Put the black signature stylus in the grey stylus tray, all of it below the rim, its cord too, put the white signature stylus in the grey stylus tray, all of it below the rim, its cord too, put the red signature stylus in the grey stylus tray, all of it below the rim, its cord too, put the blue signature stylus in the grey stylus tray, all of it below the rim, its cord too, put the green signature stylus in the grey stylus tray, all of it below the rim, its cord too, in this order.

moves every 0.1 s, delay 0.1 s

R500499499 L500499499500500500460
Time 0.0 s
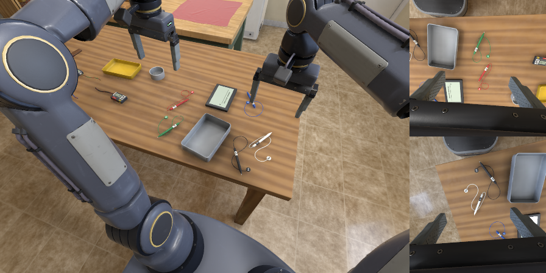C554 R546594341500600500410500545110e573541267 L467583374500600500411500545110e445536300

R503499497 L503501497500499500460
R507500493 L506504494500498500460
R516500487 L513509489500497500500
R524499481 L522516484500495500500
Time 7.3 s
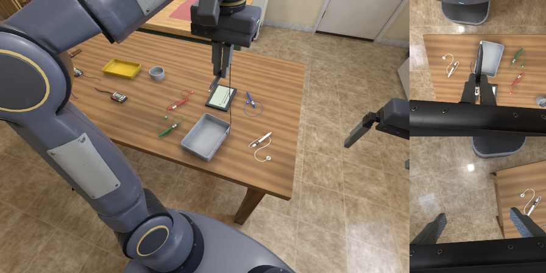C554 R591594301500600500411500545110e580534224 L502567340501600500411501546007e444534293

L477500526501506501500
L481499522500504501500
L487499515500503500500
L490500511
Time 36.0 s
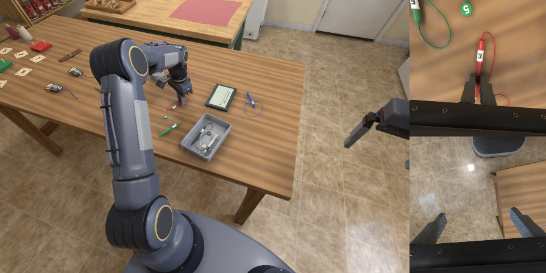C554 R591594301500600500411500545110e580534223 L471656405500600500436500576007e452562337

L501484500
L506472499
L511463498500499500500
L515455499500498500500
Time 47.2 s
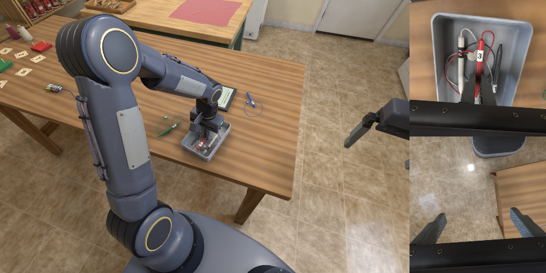C554 R591594301500600500411500545110e580534224 L498653356500600500415500553007e457542315

L500500500
L500500500500500500510
hold
hold
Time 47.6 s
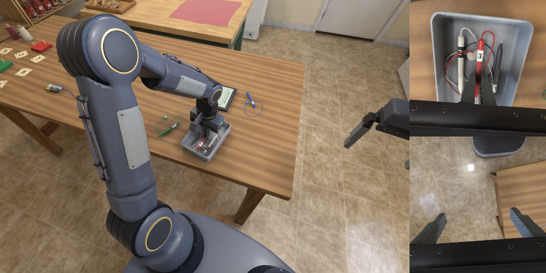C554 R591594301500600500411500545110e580534224 L498653356500600500415500553016e457542315

hold
hold
hold
hold
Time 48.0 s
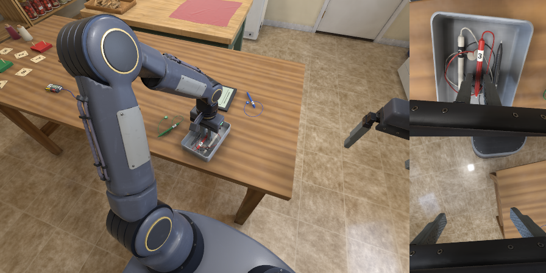C554 R591594301500600500411500545110e580534224 L498653356500600500415500553017e457542315

L499493499
L500485499
L502474500
L504466503500498500500
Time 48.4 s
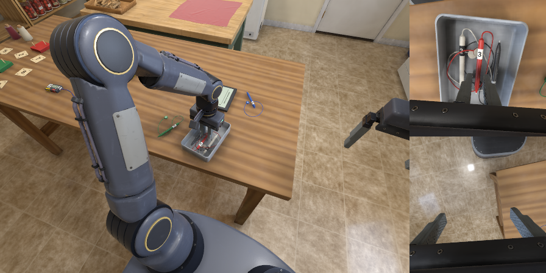C554 R591594301500600500411500545110e580534224 L498647356500600500415500553017e455540312

L511467509501495500500
L520472516501491499500
L529484524501487499500
L536493530501485500500
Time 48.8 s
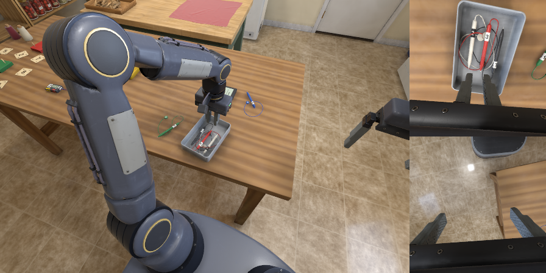C554 R591594301500600500411500545110e580534224 L507635364501600501409500541017e459540313

L541498535502483499500
L544499537502481499500
L544499537502481499500
L545500538503481498500
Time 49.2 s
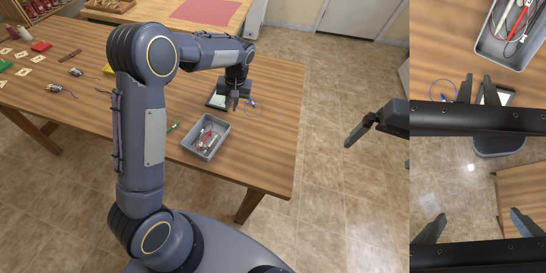C554 R591594301500600500411500545110e580534224 L526635380501600503401500515017e476549323

L544500537503481498500
L542500536502482498500
L536499531502485498500
L528499525503488498500
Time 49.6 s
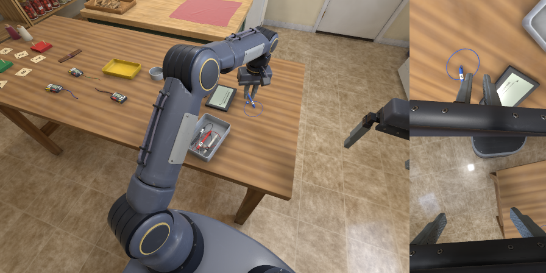C554 R591594301500600500411500545110e580534223 L544635395502600506401502488017e493565332

L518499516504492497500
L511500509503495497500
L505499504
hold
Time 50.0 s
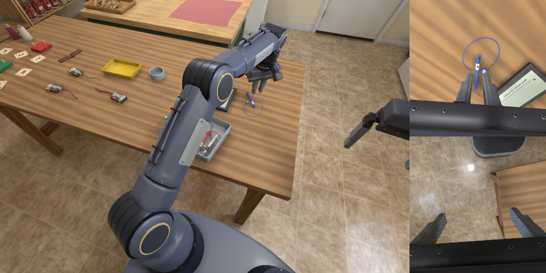C554 R591594301500600500411500545110e580534223 L550635400504599510402506480017e498571333

L499499500
hold
hold
hold
L498509505501499500511
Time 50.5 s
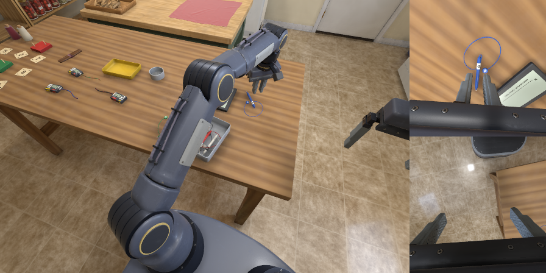C554 R591594301500600500411500545110e580534223 L550635400504599510402506480017e498571333

L497519513502499501500
L495529521503500501500
L495534524503500501500
L496532519503500501500
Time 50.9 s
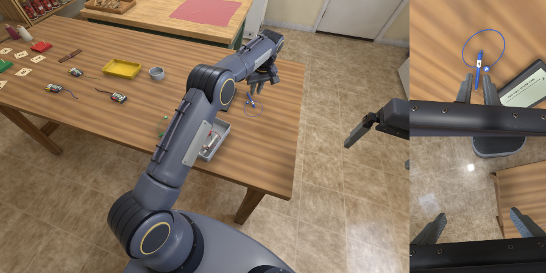C554 R591594301500600500411500545110e580534223 L549645407503599513402505479024e501581338

L498526511
L498516505
L499509502
L500504500
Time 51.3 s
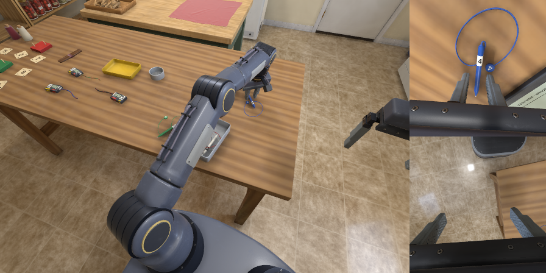C554 R591594301500600500411500545110e580534223 L548655412502599515402505480028e502587340

hold
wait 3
L499499499500500500471
hold
hold
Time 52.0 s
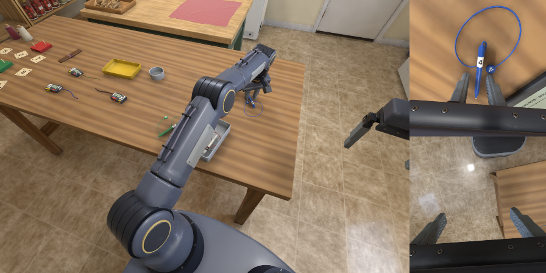C554 R591594301500600500411500545110e580534223 L548656412502599515402505480028e502587340

hold
hold
hold
hold
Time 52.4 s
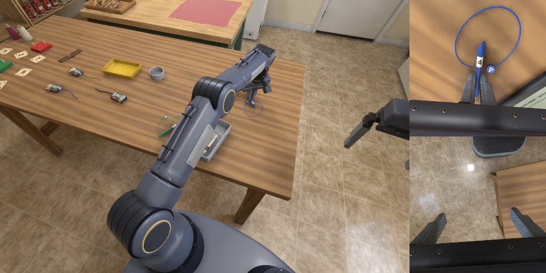C554 R591594301500600500411500545110e580534223 L548656412502599515402505480007e502587340

hold
L498492499501500499500
L497482498502500499500
L495469497502501499500
L492459495502502499500
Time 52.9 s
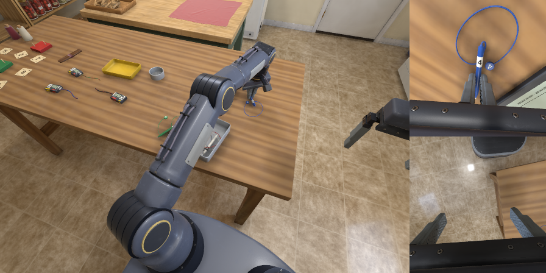C555 R595592306500600500410500544110e584532228 L551648416503599517402506479007e503578342

L488451493503504499500
L485449491503506500500
L484448490503507500500
L484449490503508501500
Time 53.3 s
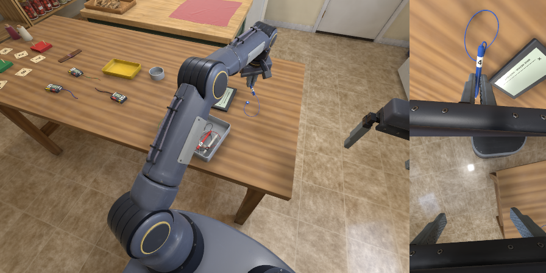C554 R591594301500600500411500545110e580534223 L543629409505598521401508487007e492565332

L485448489503509501500
L485448489503509501500
L485447490504509500500
L486448490505509500500
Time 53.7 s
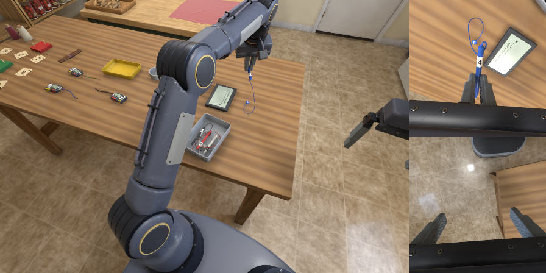C554 R591594301500600500411500545110e580534223 L536606405508596525400508501007e485554325

L488446490507510499500
L491445491508510499500
L493447490508509499500
L494449487507509499500
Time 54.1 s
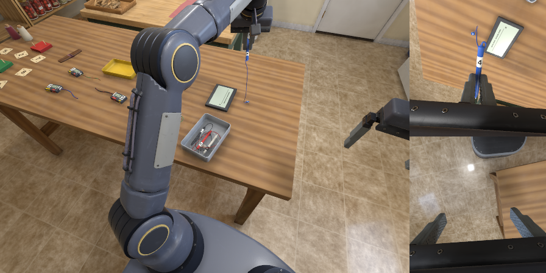C554 R591594301500600500411500545110e580534224 L532583401513593534402508517007e478546318

L490456482504509501500
L485467477500509503500
L480479469495509505500
L476492463491509507500
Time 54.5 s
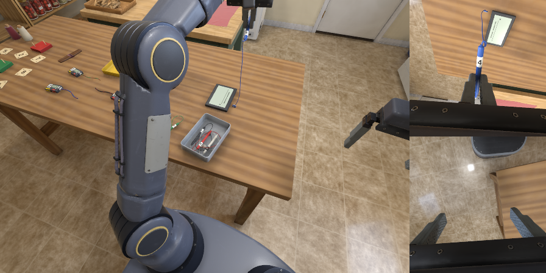C554 R591594301500600500411500545110e580534224 L526566392516592535405505531007e473541313

L472500459489509508500
L470505457488509508500
L471506458490509506500
L473504461493508504500
